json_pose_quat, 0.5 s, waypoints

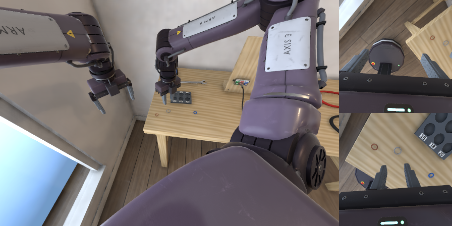R 474 -314 107, 0 0 -100, 0 -100 0, 36. L 504 -90 205, 0 0 -100, 0 -100 0, 110. Camera 116 -48 567, 49 -38 -79, -61 -80 0
{"right": {"position": [0.474, -0.314, 0.107], "rotation": [0.000, 1.000, -0.001, -0.002], "gripper": 0.036}, "left": {"position": [0.504, -0.090, 0.205], "rotation": [0.001, -1.000, 0.000, 0.001], "gripper": 0.110}}

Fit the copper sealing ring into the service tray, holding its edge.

{"right": {"position": [0.502, -0.253, 0.042], "rotation": [-0.002, 1.000, -0.001, 0.001]}, "left": {"position": [0.504, -0.090, 0.204]}}
